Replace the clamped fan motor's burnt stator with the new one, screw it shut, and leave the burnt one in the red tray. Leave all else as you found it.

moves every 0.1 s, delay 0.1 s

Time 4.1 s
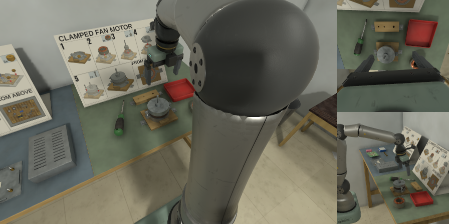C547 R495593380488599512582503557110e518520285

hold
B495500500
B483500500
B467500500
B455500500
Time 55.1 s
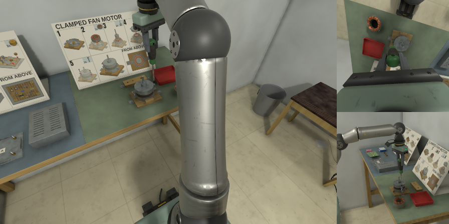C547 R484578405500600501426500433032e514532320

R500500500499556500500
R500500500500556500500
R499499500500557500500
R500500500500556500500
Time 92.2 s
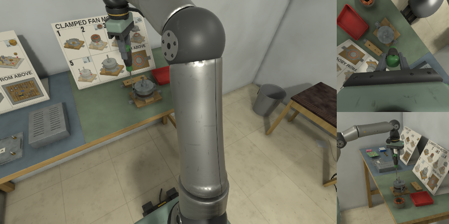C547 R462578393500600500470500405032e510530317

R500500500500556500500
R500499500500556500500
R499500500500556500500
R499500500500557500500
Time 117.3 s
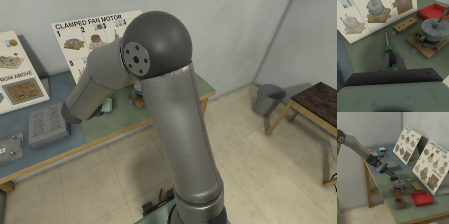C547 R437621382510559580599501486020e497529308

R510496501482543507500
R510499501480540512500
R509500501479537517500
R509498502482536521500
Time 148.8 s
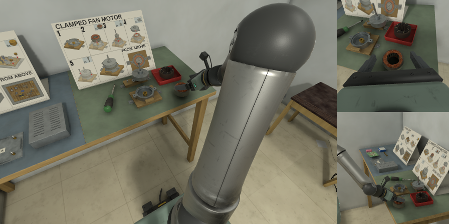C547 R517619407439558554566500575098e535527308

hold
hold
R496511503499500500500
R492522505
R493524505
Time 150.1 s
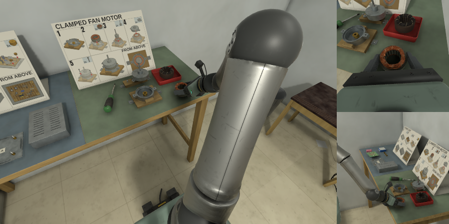C547 R515629408438558553566501575076e537530315

R500500500500500500490
R500500500500500500490
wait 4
R496486499500500499500
R490472498
R473466495501497500500
R458470492501493501500
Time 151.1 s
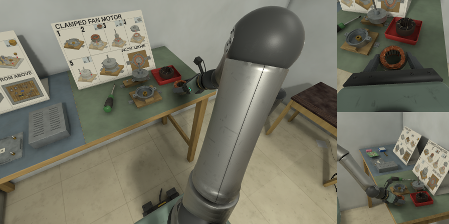C547 R513623408439559553566500575077e535528311

R447480490500489500500
R443492489500486500500
R442500490500485501500
R445501490501486501500
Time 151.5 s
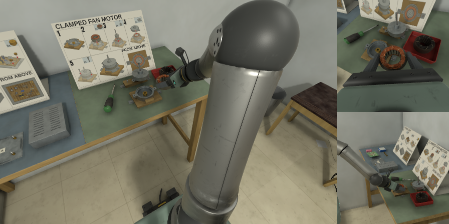C547 R491615404432559543553500585077e528526307

R459505492501491500500e497504510
R475509494500496500500
R490507497
hold
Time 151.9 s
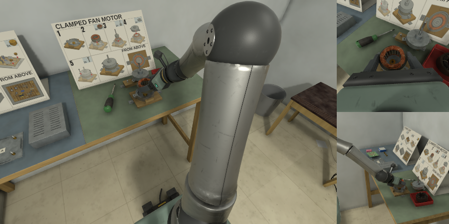C547 R472618400426559533540500592077e526527311

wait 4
R500499500
hold
hold
hold
R500501499
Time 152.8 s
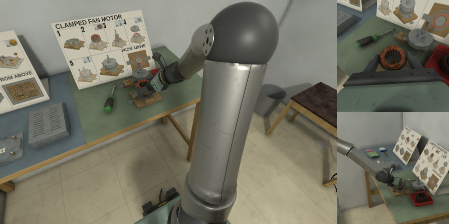C547 R471619400426559532540500592077e526527312

R499503499
R499504500
R500503500
R501503500
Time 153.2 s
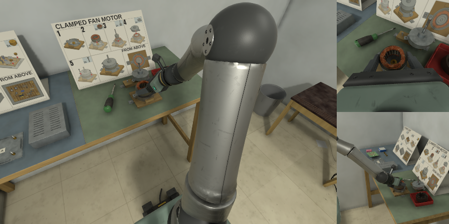C547 R471621400426559532540500592077e526528312

R501504499
R500504500
R500503500
hold
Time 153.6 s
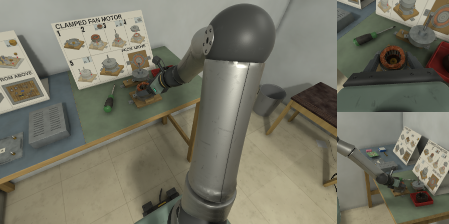C547 R471623400426559533540500592077e527528314

R501500499
hold
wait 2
R500500500500500500518
hold
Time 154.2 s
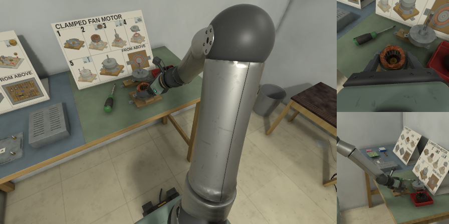C547 R471623400426559533540500592077e527529314

hold
hold
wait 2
R503486499
R505471501500499500460
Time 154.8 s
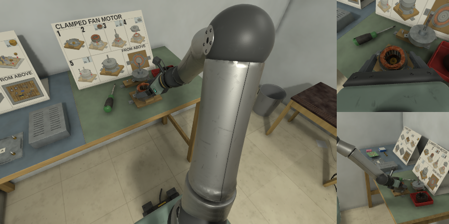C547 R471623400426558533540500592095e527529315

R503468516501494501460
R501472534501488501460
R500476545500485501500
R498478548500484502500
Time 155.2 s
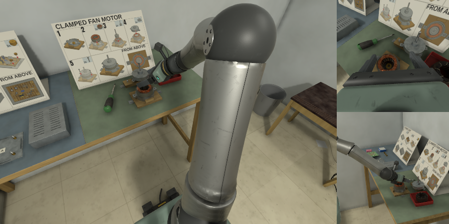C547 R472611407423558526531500595095e527529316

R497481550501484502460
R496486546501485502468
R492501529501490501500
R489513512
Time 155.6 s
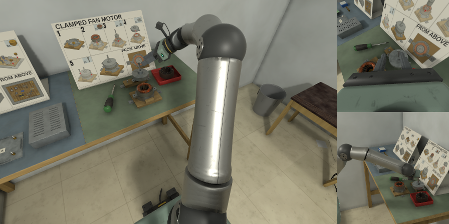C547 R471603428418556506507500600030e528545338

R491509503
R497503502500500501500
hold
R500500500
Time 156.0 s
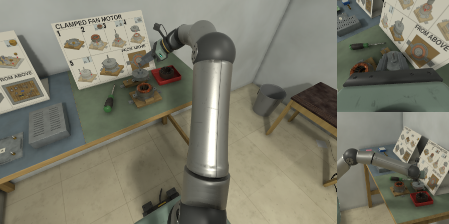C547 R468606432417556503503500600030e527550343

hold
hold
hold
R493507500
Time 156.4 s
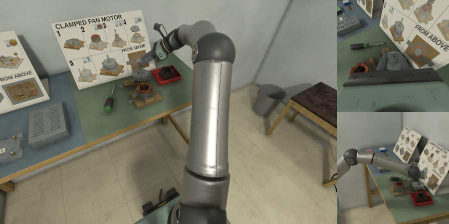C547 R468606432417556503503500600030e527550343

R486515501
R484517501
R488514501
R493508501500500499500
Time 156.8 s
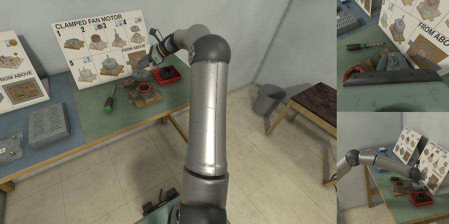C547 R462612432417556503503500600030e525551345

hold
hold
R500500500500500500470
hold
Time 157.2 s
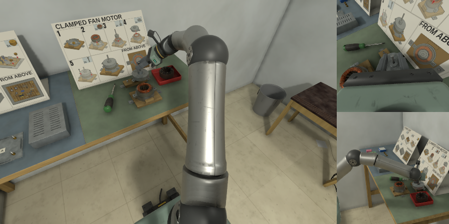C547 R461614432417556503503500600030e524552346

hold
hold
hold
hold
R500487500
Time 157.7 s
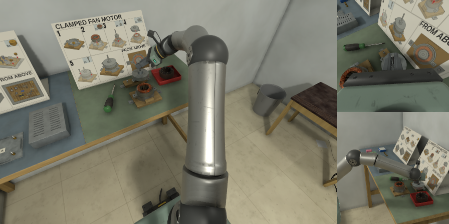C547 R461614432417556503503500600007e524552346

R501475499
R502466493
R504464485500502501500
R508467470500510501500
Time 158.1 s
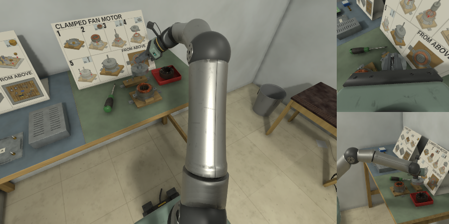C547 R462603430417556503504500600007e524549342

R512476457500518500500
R514487449500524500500
R515497450500527500500
R513505459499520500500
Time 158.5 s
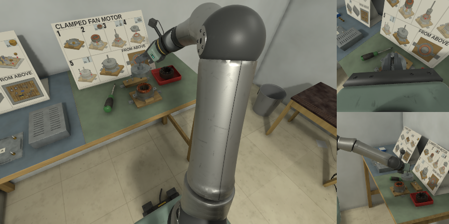C547 R467595411422555528534500594007e525529316

R509509472499510500500
R505507487
R501502495500501500500
R500500500
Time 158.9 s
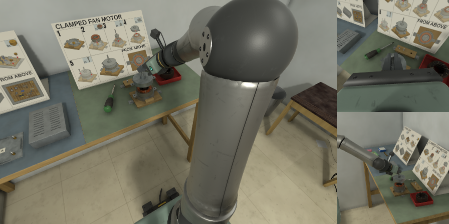C547 R470597401427556539547500588007e522523298

hold
hold
hold
hold
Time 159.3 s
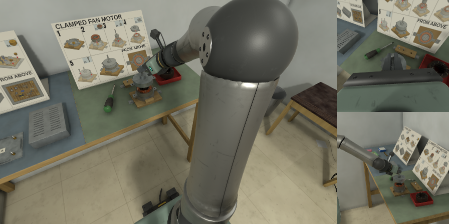C547 R470597401427556539547500588007e522522298

hold
hold
hold
hold
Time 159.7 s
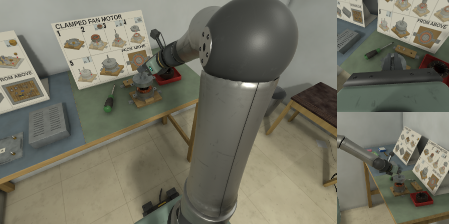C547 R470597401427556539547500588007e522522298

hold
hold
hold
hold
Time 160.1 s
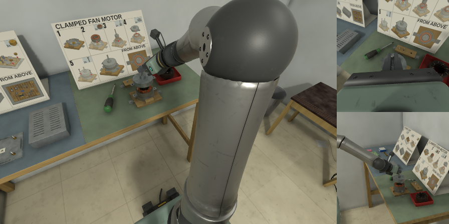C547 R470597401427556539547500588007e522522298

hold
hold
hold
hold
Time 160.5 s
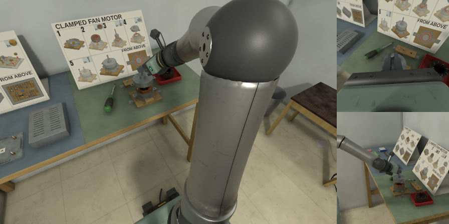C547 R470597401427556539547500588007e522522298

hold
hold
hold
hold
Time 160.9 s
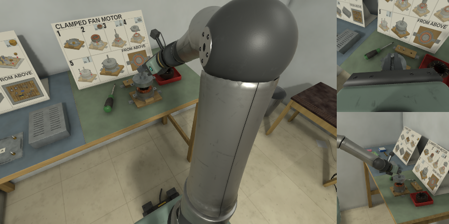C547 R470597401427556539547500588007e522522298

R500502500500501500500
R500504499
R500508499
R501511500
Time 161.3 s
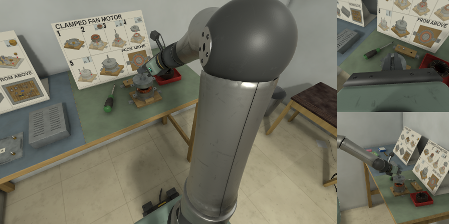C547 R470599401427556540548500588007e522522298

R501513500
R501512500
R500512500
R500513499
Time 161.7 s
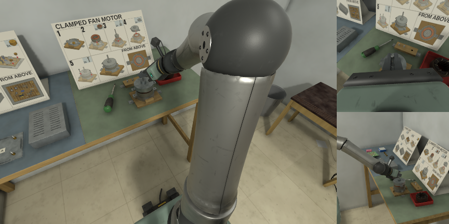C547 R470605401427556540548500588007e523523301

R500513499
R501511500
R501506500
hold
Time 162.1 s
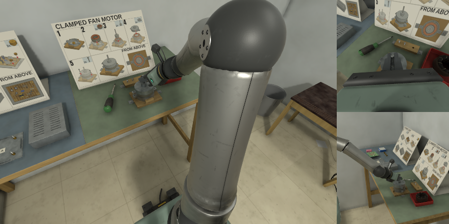C547 R470610401427556540548500588007e523524304

hold
hold
R500500500500500499517
hold
hold
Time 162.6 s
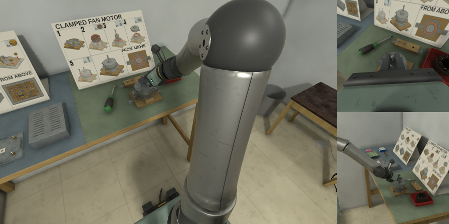C547 R470610401428556540548500588024e523524304

hold
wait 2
R501487499
R502475499499499499496
R499476504497492494500
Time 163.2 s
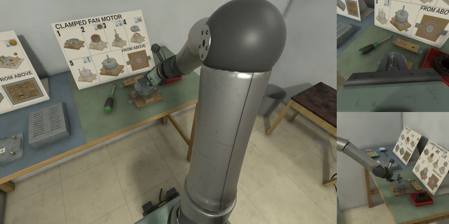C547 R470608400428556540548500588024e523524303

R494487511494485487500
R490502517493478480500
R488514521493473475500
R488521524495472473500
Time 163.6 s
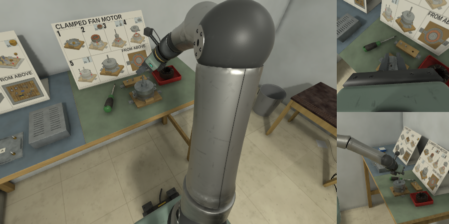C547 R468602405433572520528499596020e521526310

R487521523499471472500
R487520523503471472500
R486520525505472473500
R485520525507473475500
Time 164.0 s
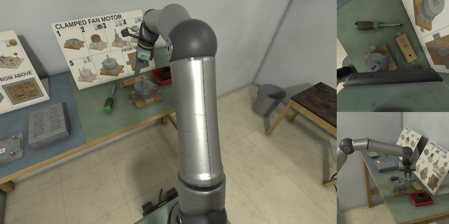C547 R463611415467594495484500599020e510541333

R486522524509476478500
R488521519507484486500
R491518513503493494500
R496510507
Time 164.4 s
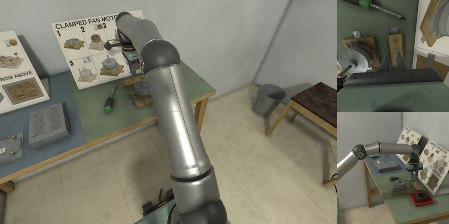C547 R457621425499600499452501588020e495555343

hold
R500500500501500501500
hold
hold
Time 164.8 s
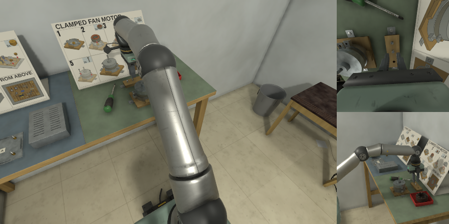C547 R455623426500600500450500587020e493557345

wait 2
R501504501
R502509503500501500500
R502511502
R501510500
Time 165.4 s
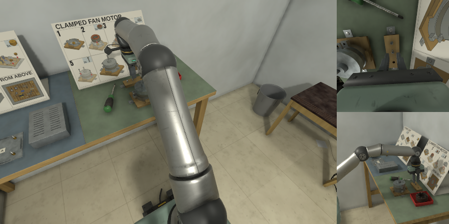C547 R456625427500600500451500587020e493558345

R500507500
R500505500
R500502500
hold
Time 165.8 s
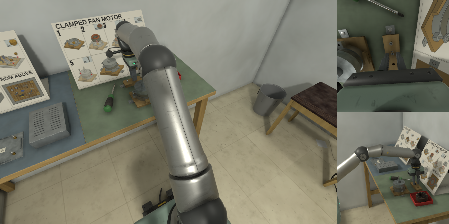C547 R456629427500600500451500587020e493558345

R500500500500500500480
hold
hold
hold
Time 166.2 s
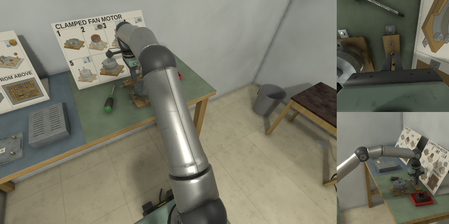C547 R456629427500600500451500587008e493558345

hold
R499500500
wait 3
R500488499
R503475497
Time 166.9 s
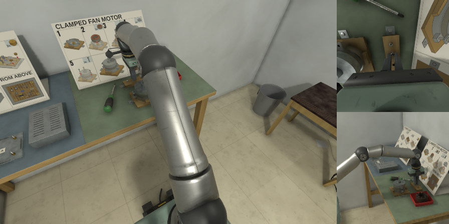C547 R456629427500600500451500587008e493558345

R514470489
R527473481
R536475474e526464473
R540478472
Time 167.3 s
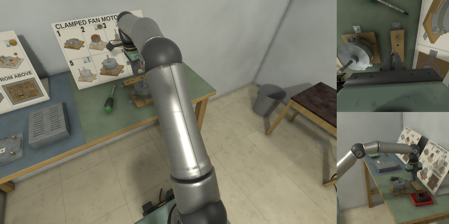C547 R462617422500600500451500587008e497550339

R541480471
R539484472
R530495478
R519505486
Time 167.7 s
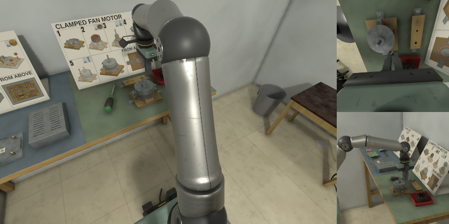C547 R480609410500600500451499587008e508535325

R509507494
hold
hold
hold
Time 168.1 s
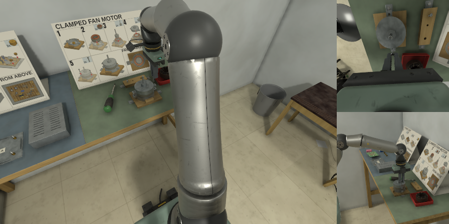C547 R485610406500600500451500587008e511533321

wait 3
R501503500501500500500
R501506500
R501509500
R500511500
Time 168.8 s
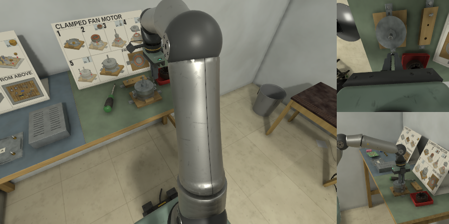C547 R485611406500600501451499587008e511533321

R500507500
R500502500
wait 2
R500501500
R500504500
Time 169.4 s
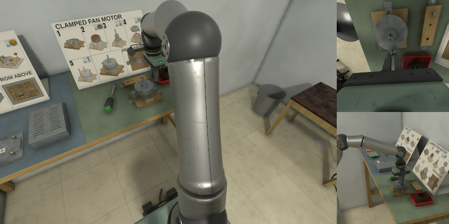C547 R485614406500600501451499587008e510533322

R500506500
R500506500
R500505500
R500505500
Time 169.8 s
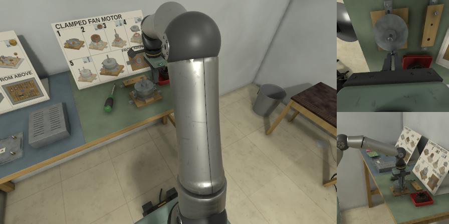C547 R485617406500600501451499587008e510533322

R500506500
R500506500
R500506500
R500505499501500500511
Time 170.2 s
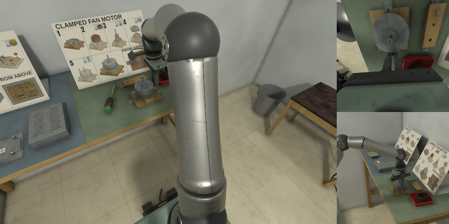C547 R485619406500600501451499587008e510534323

R500503500
hold
hold
hold
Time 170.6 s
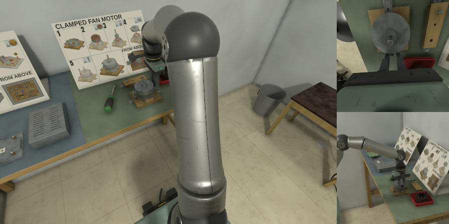C547 R485621406500600502451498587019e510534323

hold
R496485501499500499500
R490471504498500499500
R474469510
R459478517
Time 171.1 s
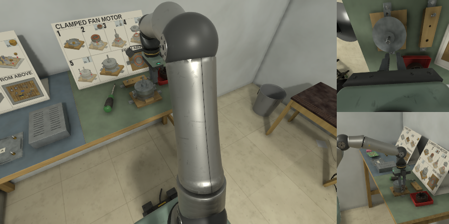C547 R483614407501600500451500587019e509534323

R450497520
R450516521
R452527520
R456530518500499501500
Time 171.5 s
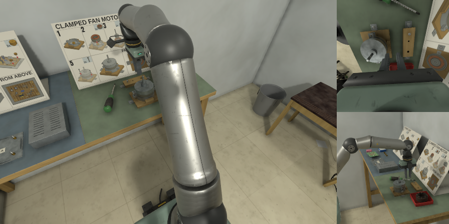C547 R463612415501600500451501587019e499543333

R466526514
R478520509
R490510504
R497503502
